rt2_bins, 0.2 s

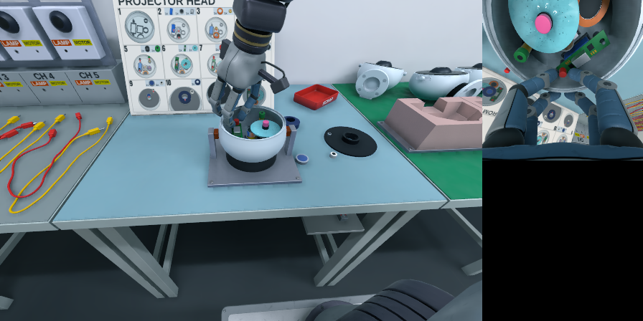R 706 181 852, 21 23 -95, -75 67 0, 15, tips 18 -15 147, 18 17 147, -18 10 146, -18 -11 146. Base. Head -4 43. Camera 317 184 1071, 73 -5 -68, -7 -100 0

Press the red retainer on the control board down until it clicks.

0 128 128 131 128 128 128 223 128 128 128 128 127 128 128 130 128 128 127 128 128 128 128 128 128
